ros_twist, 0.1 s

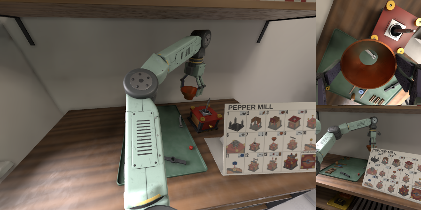R 791 -145 228, 0 0 -100, -75 -67 0, 103. Base. Camera 245 5 496, 82 5 -57, 6 -100 0

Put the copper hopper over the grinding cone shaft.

twist: {linear: {x: -0.055, y: -0.231, z: 0.079}, angular: {x: 0.00, y: 0.00, z: 0.00}}
gripper: {position: 0.095}
cmd_vel: {linear: {x: 0.000, y: 0.000}, angular: {z: 0.00}}
